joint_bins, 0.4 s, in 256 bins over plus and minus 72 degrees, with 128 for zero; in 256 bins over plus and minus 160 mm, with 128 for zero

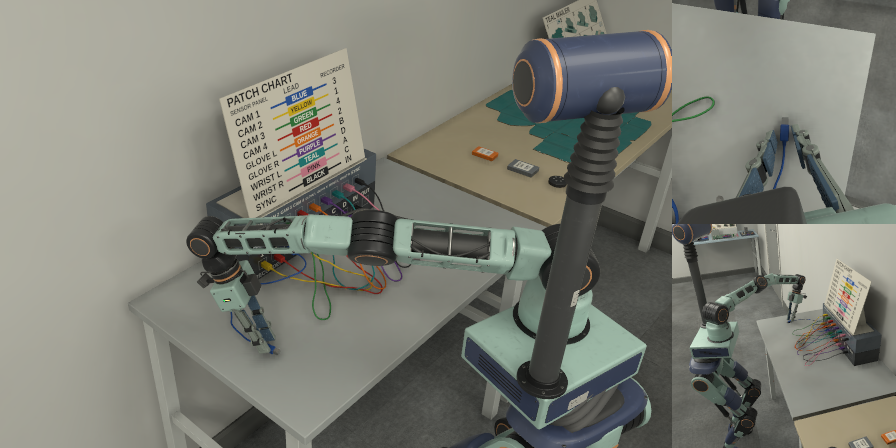R joints -59 80 -38 32 36 96 173, 419 449 33, -26 -27 -93, -72 70 0, 28. Torso joints 330. Base. Camera -663 936 1149, 70 -44 -57, -53 -85 0

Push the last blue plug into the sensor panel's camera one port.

128 130 125 127 131 128 128 52 128 128 128 128
